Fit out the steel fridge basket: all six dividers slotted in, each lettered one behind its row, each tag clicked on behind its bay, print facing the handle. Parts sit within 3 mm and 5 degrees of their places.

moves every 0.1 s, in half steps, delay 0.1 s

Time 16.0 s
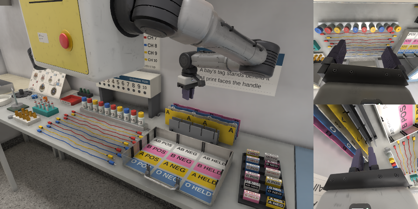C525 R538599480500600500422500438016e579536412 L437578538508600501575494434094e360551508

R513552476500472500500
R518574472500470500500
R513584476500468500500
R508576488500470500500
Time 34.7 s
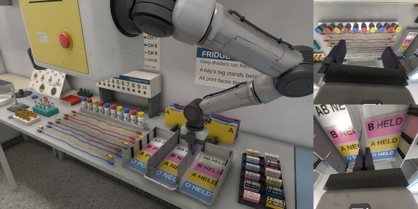C525 R535631421500600500584500446004e587538379 L437578538508600501575495434094e360551508

R502538499
R500524500
R500512500
hold
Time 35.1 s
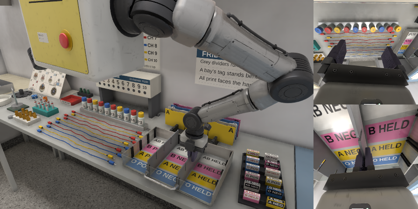C525 R535638421500600500584500446004e585541380 L437578538508600501575494434094e360551508

hold
R500504500500500500512
R500502500
hold
hold
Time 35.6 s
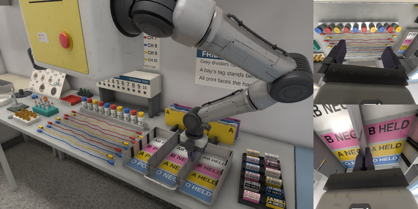C525 R535638421500600500584500446010e585541380 L437578538508600501575494434094e360551508

hold
hold
hold
hold
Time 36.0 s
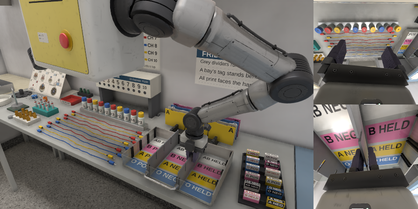C525 R535638421500600500584500446016e585541380 L437578538508600501575495434094e360551508

R500486500
R500466500
R503438501500506500500e517464490
R503416505500512500500
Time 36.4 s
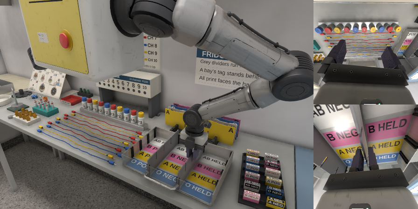C525 R535631421500600500583500444016e587537379 L437578538508600501575494434094e360551508

R507412521500518500500
R507422534500522500500
R507448534500522500500
R505472526500520500500
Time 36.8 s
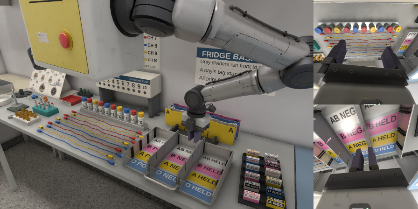C525 R536615426500600500574500433016e590530378 L437578538508600501575494434094e360551508

R507486525500526500500
R508486532500532500500
R512484545500536500500
R515484557500538500500
